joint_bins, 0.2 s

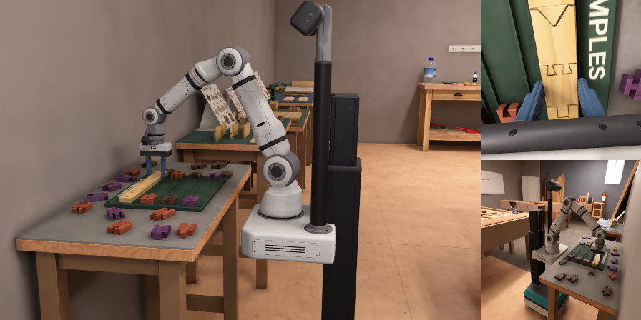R joints 10 20 108 0 51 -101, 542 -84 36, 0 0 -100, 100 1 0, 43. Torso joints 388. Base. Camera -129 1768 505, 18 -96 -21, -98 -18 0

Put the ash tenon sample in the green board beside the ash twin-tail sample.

128 128 128 128 128 128 125 128 128 128 128
